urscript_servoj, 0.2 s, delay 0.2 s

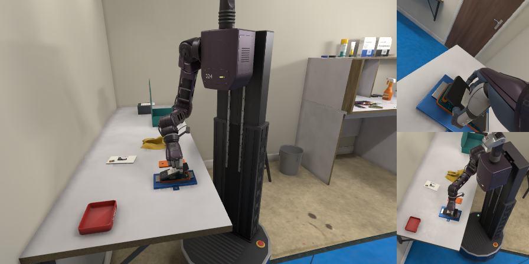R joints -13 22 -24 119 33 -64 -20, 296 -44 807, -9 8 -99, 64 77 0, 32, tips 12 9 95, 12 70 93, 6 38 53, -9 36 46, -19 35 42. Torso joints 755. Base. Camera 858 509 1257, -73 -59 -34, -63 78 -1
servoj([-0.2264, 0.3827, -0.4106, 2.0687, 0.5825, -1.1218, -0.3564])
rq_move(153)
set_thumb([0.012, 0.009, 0.095])
set_index([0.012, 0.070, 0.093])
set_middle([0.006, 0.038, 0.053])
set_ring([-0.009, 0.036, 0.046])
set_little([-0.019, 0.035, 0.042])
set_torso([0.755])
set_base([0.000, 0.000, 0.0000])

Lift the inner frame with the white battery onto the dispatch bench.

servoj([-0.2206, 0.3898, -0.4051, 2.1116, 0.5830, -1.1616, -0.3309])
rq_move(200)
set_thumb([0.014, 0.026, 0.092])
set_index([0.015, 0.052, 0.090])
set_little([-0.018, 0.035, 0.043])
set_base([0.000, 0.000, -0.0001])
